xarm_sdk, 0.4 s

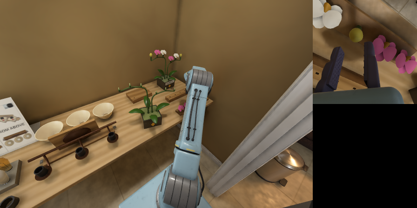R 453 -518 100, -14 -14 -98, -70 72 0, 33. Camera 9 136 696, 61 -43 -66, -58 -82 0
arm.set_servo_cartesian([452.8, -517.5, 100.0, -179.9, -11.8, -135.8])
arm.set_gripper_position(387)

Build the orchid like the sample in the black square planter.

arm.set_servo_cartesian([447.3, -523.5, 63.1, -180.1, -11.3, -135.3])
